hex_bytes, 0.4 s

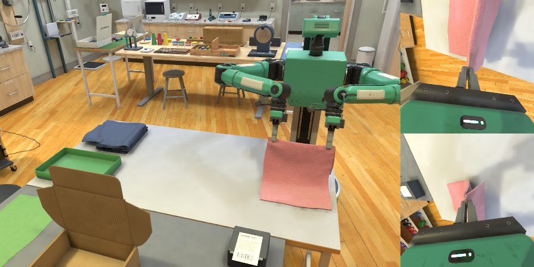R 298 672 1187, -14 92 -38, 29 40 87, 4. L 511 671 1113, -13 91 -39, 30 41 86, 6. Base. Camera 854, -2 47 88, 100 3 0

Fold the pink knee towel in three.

8028498378467F7804FBB80785683A83D8097FCEF6800800800
